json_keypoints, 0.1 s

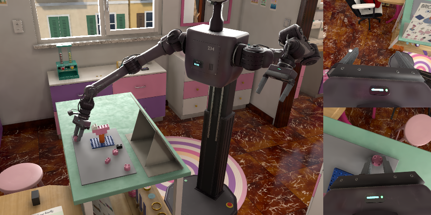R 605 -509 22, 42 -4 -90, -7 -100 0, 31. L 258 416 467, 56 -11 -82, -34 -94 -10, 110. Base. Camera 1404 782 961, -69 -57 -45, -64 76 2
{"right": {"points": [553.6, -505.2, 130.7, 606.5, -484.2, 22.1, 602.7, -534.6, 22.3]}, "left": {"points": [191.2, 429.4, 565.6, 235.8, 355.4, 460.0, 279.8, 477.0, 473.4]}, "base": [0.0, 0.0, 0.000]}

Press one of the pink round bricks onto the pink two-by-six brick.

{"right": {"points": [553.5, -505.2, 137.8, 606.0, -489.6, 29.2, 603.0, -529.0, 29.3]}, "left": {"points": [191.7, 427.5, 564.4, 235.5, 353.7, 458.3, 280.1, 475.0, 471.9]}, "base": [0.0, 0.1, 0.000]}
